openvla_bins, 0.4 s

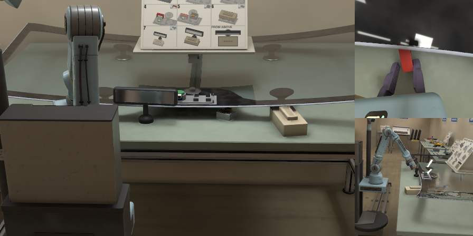R -356 -2 2022, -16 63 76, 93 -16 33, 31. Base. Camera 1632, -1 -93 -38

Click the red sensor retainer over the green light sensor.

128 128 128 128 128 128 42 128 128 128
